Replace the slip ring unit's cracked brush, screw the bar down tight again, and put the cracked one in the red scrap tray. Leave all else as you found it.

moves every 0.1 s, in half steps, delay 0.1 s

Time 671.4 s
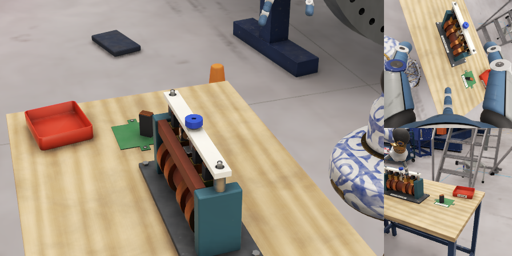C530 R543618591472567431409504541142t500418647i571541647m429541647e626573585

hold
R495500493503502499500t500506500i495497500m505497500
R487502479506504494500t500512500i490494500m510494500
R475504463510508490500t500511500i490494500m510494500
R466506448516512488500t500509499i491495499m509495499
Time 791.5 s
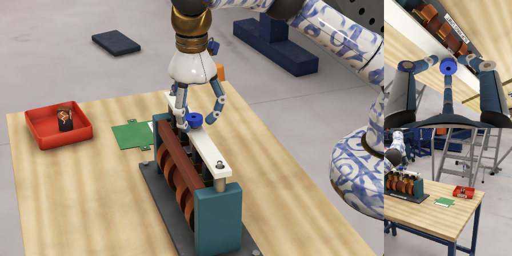C530 R500651526500600499563499422046t500469647i527515646m473516647e548612588

R500500500498386499500t500503500i498499501m503498500e501498498
R500500500498386499500t500506500i493497501m508495500e503496499
R500500500500392500500i491495500m505497500
R500498500499432502500t500506500i494497500m505497500
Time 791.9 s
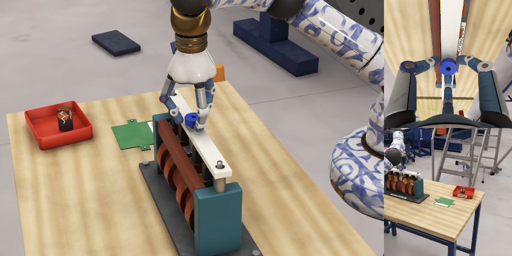C530 R500651526501600499600499493037t500474647i523513647m477513647e548611588

R500500500500474500500t500502499i498499499m503499499e502498501
Rt500506497i491494495m510495496
R500500500500500500500t500510495i485491492m516492492
R499498502500508500500t500511496m515492493
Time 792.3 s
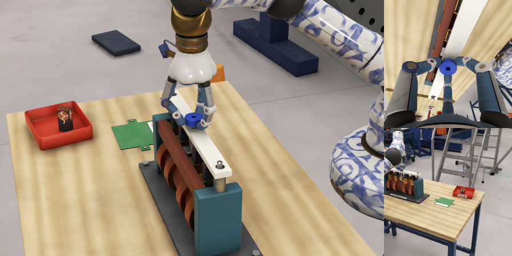C530 R500651526501600500599499514032t500476646i521512647m479512647e548611588

R500498500500546500500t500510496
R500498500500588500500t500510496i485491493m516492493
R500498500502610501500
R500498500502616501500t500512495i482490491m517490491
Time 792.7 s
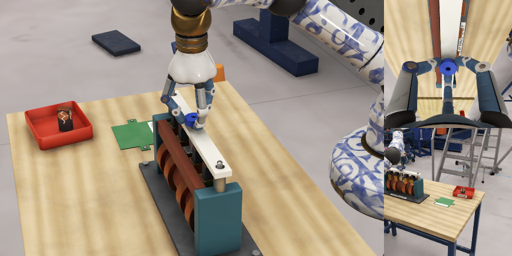C530 R500652526501600499596499472031t500477646i520512646m480512646e549609588

R499498502500616500500t500513494i480489490m519489490
R499498502500614500500t500514494i479489489
R499498502500614500500
R500498500500616500500
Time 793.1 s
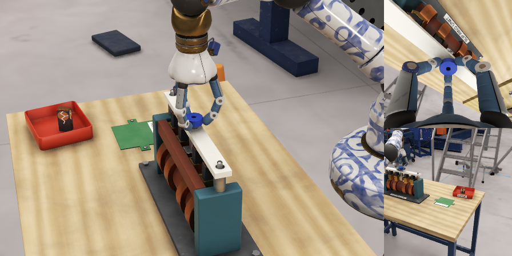C530 R500652526500600499544499410030t500477646i521512646m480512646e552605586

R499498502500616500500
R499498502502614501500
R500498500502614501500
R500498500500614500500
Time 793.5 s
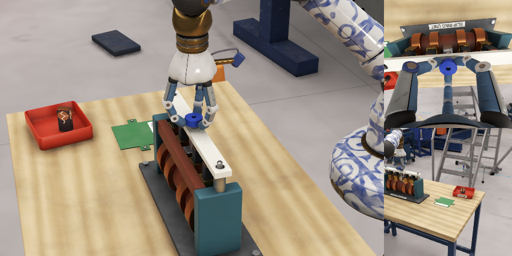C530 R500652526500600500462500407030t500477646i521511646m480512646e556600585

R499498502500616500500
R499498502500616500500e521478480
R499498502500614500500
R499498502500614500500e508492491
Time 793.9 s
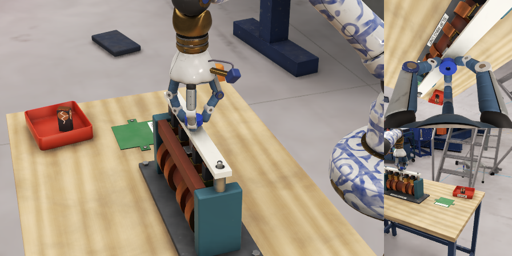C530 R500652526500600499406500467030t500477646i521511646m481511646e559596581

R500498500500614500500e498500499
R499498502500614500500
R500498500500614500500e497502501
R500498500502614501500
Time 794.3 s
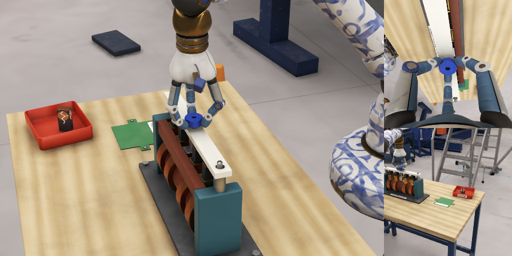C530 R500652526500600499417500556030t500477646i520511646m480511646e561595580

R499498502500616500500e497502501
R500498500500616500500e496502502
R499498502500616500500
R500496500502614501500t500512495i484493493m515492493
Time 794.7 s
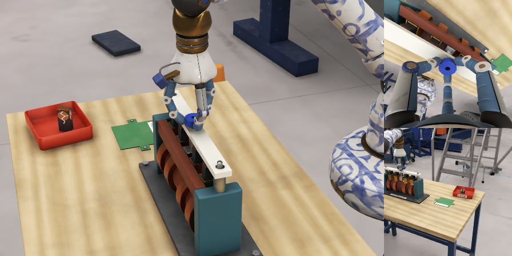C530 R500652526500600499476501597030t500476646i520511646m480511646e560595580

R500496500502614501500t500504499i495498498m506497498
R499498502500606500500t500499500i501500500m500501500
R499498502500570500500t500499500m500501500
Rt500498500i502500500m499501500
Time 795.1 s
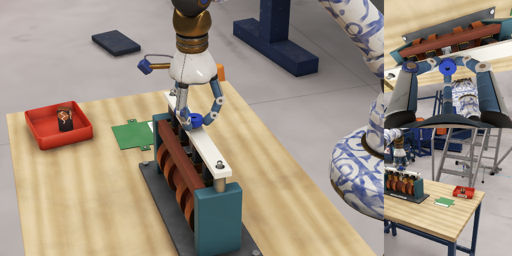C530 R500652526500600499551500586033t500475647i521512647m478512647e563593577

R500498500500504500500t500498499i502501499m499501499
Rt500495500i505503500m496502499
Rm495503499
Ri503503500m497502500
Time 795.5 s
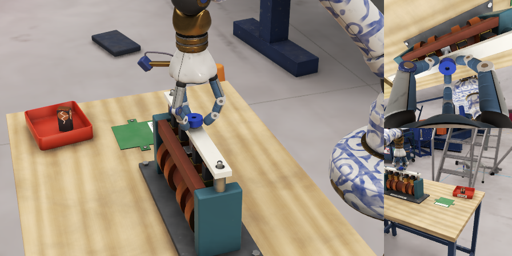C530 R500651526500600500555500583042t500470646i525514646m475514646e563593577

R500500500500488500500
R500500500500448500500i501501500
R500500500500408500500
R500500500500390500500
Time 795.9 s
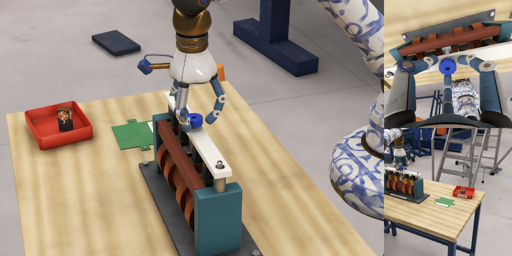C530 R500651526500600500523500597045t500469647i527515646m473515646e562594579

R500500500500386500500
R500500500498386499500
R499500502498386499500
R499500502500386500500
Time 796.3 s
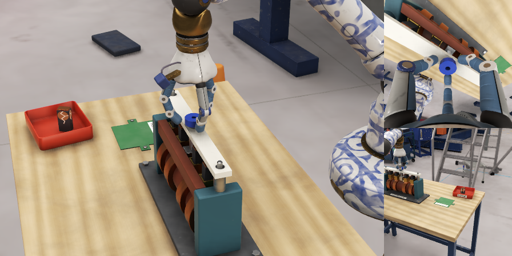C530 R500651526500600499453501588045t500469647i527515646m473515646e559597581

R500500500500386500500
R500500500500386500500
R500500500500386500500
R502500501500386500500
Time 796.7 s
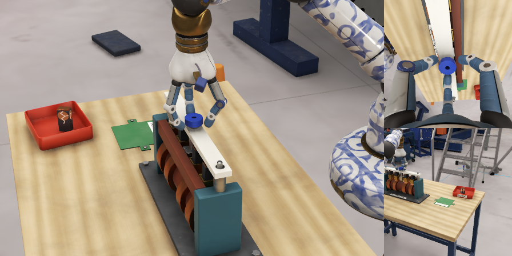C530 R500651527500600500403500524045t500469647i527515646m473515646e555601585

R500500500500384500500
R500502500500386500500
R500502500500386500500
R500500500500386500500
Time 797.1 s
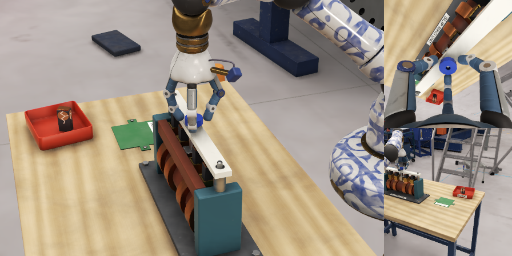C530 R500652526500600499417499444045t500469647i527515646m473515646e552605587

R500500500500386500500
R501500498501384498500
R501500498501384498500
R500500500500386500500e493512500
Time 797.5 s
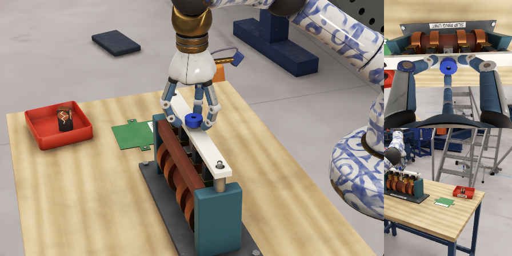C530 R500651526500600500486500401045t500469647i527515646m473515646e549610588

R500500500500386500500
R502500501500384500500e502498501
R500500500498384499500
R500498500498386499500e500500500
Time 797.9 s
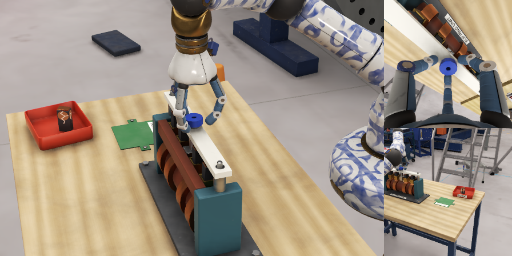C530 R500652527500600499572499430045t500469647i527515646m473515646e548612588

R500500500500386500500t500503500i498499500m503499500e503498499
R500500500499386502500t500509500i493496500m507496500e502496501
R500498500499394502500t500502499i497499499m502499499e503496502
R500500500500436500500t500507498i490494497m510495497
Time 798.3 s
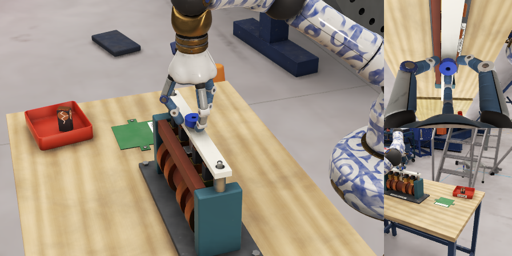C530 R500652526500600499600500495036t500475647i523513646m477513646e548612588

R502500501500478500500t500504500i497498500m500501500
Rt500503501i502501501m498502501
R500498500500500500500t500503499i495497498m505498498
Rt500509495i487492494m514492494
